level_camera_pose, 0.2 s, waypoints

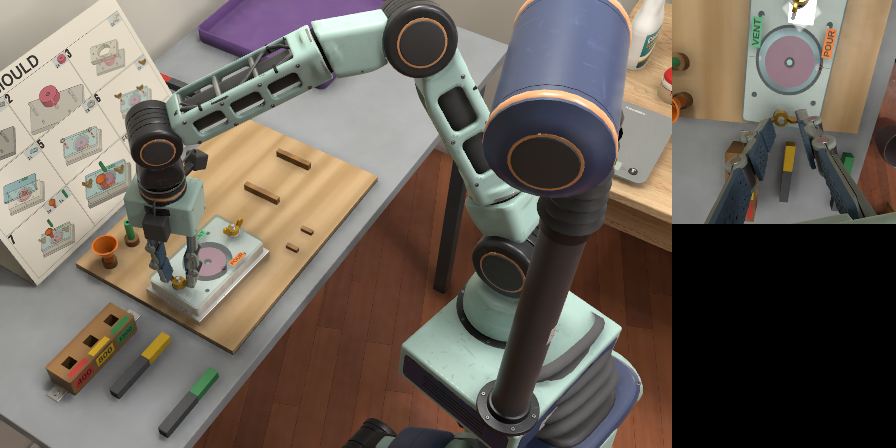R -228 1030 810, -2 100 1, 98 2 -20, 32. Base. Camera 1124, 1 75 66, 100 -1 0
R443757453498600501598502480032 B500500500

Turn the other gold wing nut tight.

R443758453498600501598502480031
